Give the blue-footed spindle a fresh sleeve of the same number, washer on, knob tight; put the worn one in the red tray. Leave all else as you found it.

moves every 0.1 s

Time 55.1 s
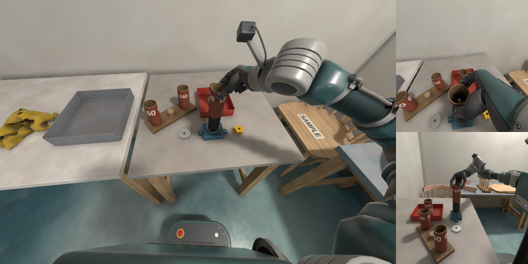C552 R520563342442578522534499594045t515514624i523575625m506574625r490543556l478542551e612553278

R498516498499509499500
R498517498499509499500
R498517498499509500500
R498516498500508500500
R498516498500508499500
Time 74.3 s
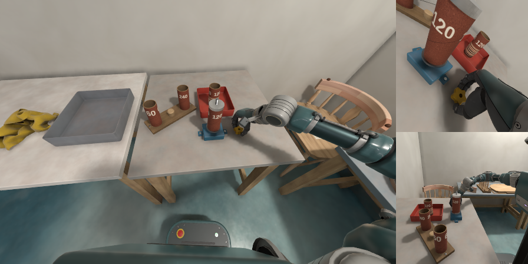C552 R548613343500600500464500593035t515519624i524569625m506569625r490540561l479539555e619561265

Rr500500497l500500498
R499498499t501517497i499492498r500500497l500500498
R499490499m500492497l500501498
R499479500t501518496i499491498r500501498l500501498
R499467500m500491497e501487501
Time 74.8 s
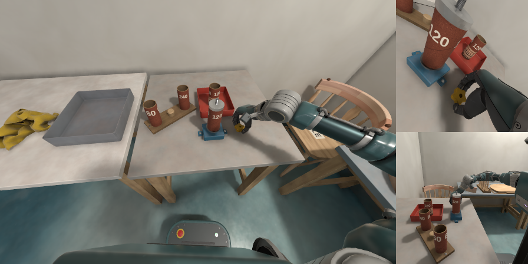C552 R548609343500600500464500593035t515519624i524569625m506568625r491540558l479540553e619560265

R499458499t501519496l500501499e501485501
R499452499r499501499l500501499e501485501
R499451499e499485504
R499450500t501520496i498490498r499501499e498485507
R498450500t501521495m500490496r500502499e496486508
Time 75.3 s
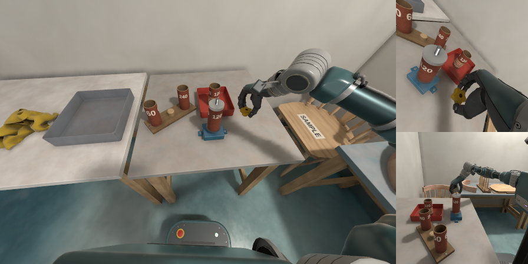C552 R548581343500600500464500593035t515519624i524569625m506568625r490541557l478541551e618552268

R497449500t501522495i498489497m500489496e495483509
R493451499
R482457498
R470465498
R459477497
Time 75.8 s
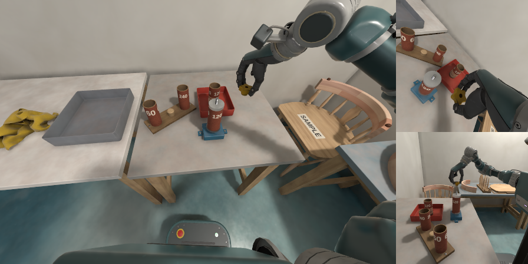C552 R538558343500600500464500593034t515519624i523569625m507568625r490543556l478541551e613542277

R453490496
R455498496
R462502497
R473508497
R484513498e495502506
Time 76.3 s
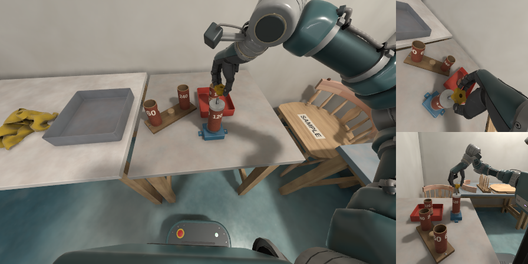C552 R519559341500600500464500593034t515519624i523569625m507568625r490543556l478541551e602539290

R493510499
R497503499
hold
hold
R499500499
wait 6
R499501500
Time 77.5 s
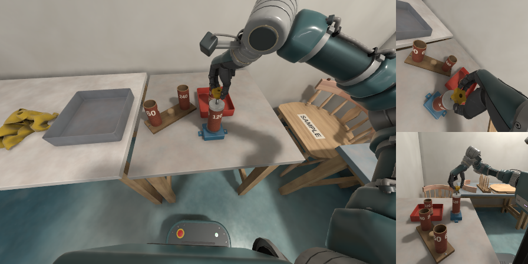C552 R518562341500600500464500593034t515519624i523569625m507568625r490543556l478541551e601539291

R499502500
R499504500
R499505499
R499505499
R499505499
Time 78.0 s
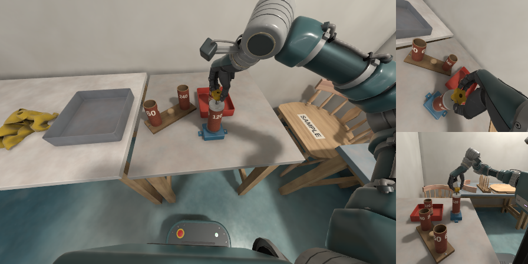C552 R518564342500600500464500593034t515519624i523569625m507568625r490543556l478541551e601541291

R499504499
hold
hold
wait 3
R498499498
hold
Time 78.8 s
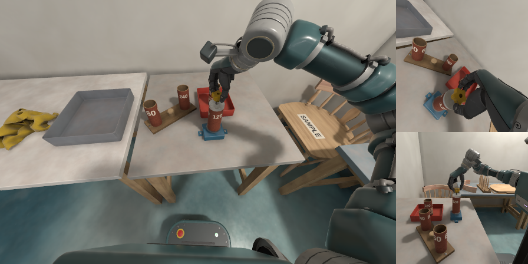C552 R518565342500600500464500593034t515519624i523569625m507568625r490543556l478541551e601541291

hold
R499501498
R499504498
R499506498
R498507498500504500500
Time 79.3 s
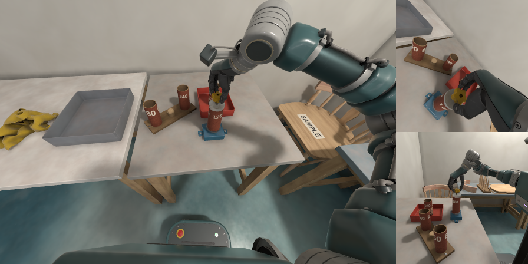C552 R518566342500600500464500593034t515519624i523569625m507568625r490543556l478541551e602542290

R498505498499522500500
R499502498499542499500
R498500498500552499500t503521495m499488495e468476522
R498500498500550499500e467465517
R498499498500532499500e477469508
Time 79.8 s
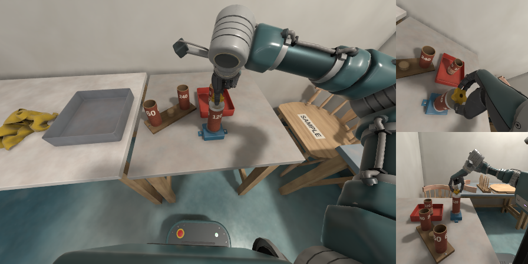C552 R518567341499600499532501595034t513520624i523569625m506569625r490543556l478541551e590532298

hold
R499499498500503500500e498493499
hold
hold
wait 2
Rt502511498i500494499m500494498
